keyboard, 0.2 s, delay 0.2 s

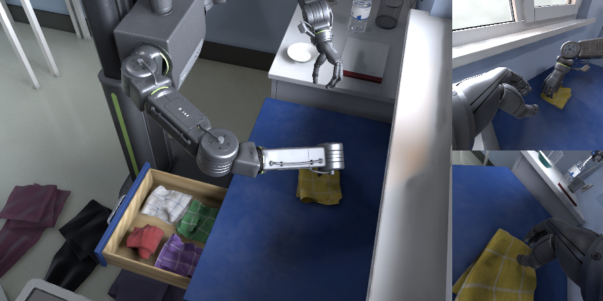R 252 1068 811, 0 100 0, 25 0 97, 27, tips 13 19 104, 18 59 105, 3 59 105, -10 60 102, -23 61 92. L 257 883 988, -31 82 -49, -80 5 60, 29, tips 13 -19 104, 18 -60 105, 3 -60 105, -10 -61 102, -23 -62 91. Base. Camera 1217, -2 77 64, 100 3 0

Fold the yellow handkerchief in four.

R> a1 f9 w3 q1
